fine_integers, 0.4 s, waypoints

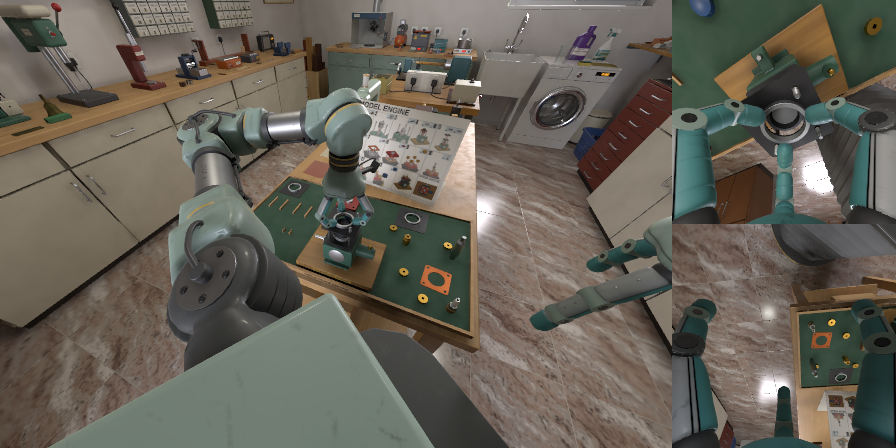R 383 -3 292, 0 0 -100, 0 100 0, 142, tips 0 -82 147, 71 41 147, -71 41 147. L 290 404 156, 0 -2 -100, 58 -82 2, 44, tips 0 32 134, 26 -14 132, -26 -14 132. Base. Head 59 45. Camera 67 72 538, 37 61 -70, 85 -52 0
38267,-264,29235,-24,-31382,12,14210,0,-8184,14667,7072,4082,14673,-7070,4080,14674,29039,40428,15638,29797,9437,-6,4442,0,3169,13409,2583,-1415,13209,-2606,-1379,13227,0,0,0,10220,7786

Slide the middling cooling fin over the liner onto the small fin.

38309,-227,29220,-25,-31391,-2,14210,0,-8180,14669,7068,4079,14675,-7068,4079,14675,29013,40481,14606,29787,9441,21,2966,0,2618,13132,1674,-972,12738,-1614,-930,12748,-1,-2,-5,10212,7788
